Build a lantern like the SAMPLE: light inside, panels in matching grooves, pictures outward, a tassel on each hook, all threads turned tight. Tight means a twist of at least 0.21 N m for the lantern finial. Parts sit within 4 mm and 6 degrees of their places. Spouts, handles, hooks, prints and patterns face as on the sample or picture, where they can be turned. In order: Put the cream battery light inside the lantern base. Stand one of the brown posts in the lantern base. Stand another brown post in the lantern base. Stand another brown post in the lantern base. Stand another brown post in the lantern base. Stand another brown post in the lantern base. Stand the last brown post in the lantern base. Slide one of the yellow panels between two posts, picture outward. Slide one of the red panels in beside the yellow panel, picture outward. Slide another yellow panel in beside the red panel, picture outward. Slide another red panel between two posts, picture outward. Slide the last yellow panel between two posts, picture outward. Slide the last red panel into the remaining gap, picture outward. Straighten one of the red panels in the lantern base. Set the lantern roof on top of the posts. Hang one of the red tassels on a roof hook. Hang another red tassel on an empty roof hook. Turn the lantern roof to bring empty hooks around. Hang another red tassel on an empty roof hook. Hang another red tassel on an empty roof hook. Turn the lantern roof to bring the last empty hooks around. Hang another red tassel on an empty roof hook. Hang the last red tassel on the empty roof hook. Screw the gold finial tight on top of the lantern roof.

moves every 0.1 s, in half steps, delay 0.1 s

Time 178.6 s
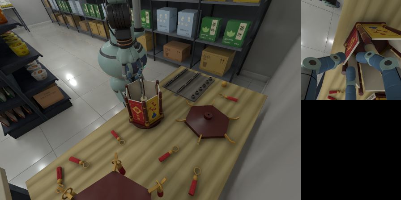C544 R472590383500600500560500420022t500481647i516509646m483509647e467452426

R502514500
R504530497
R504536497
R502536498
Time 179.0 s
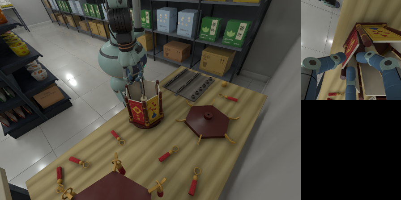C544 R473595382500600500560500420022t500481647i516509646m483509647e469455421

R502536498
R502532498
R500520500
hold
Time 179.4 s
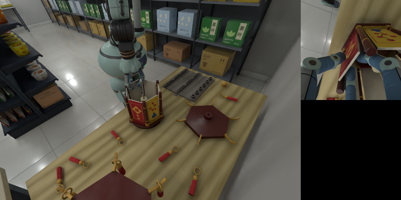C544 R473602382500600500560500420022t500481647i516509646m483509647e470459415

hold
hold
Rt500506500i496498500m504498500
hold
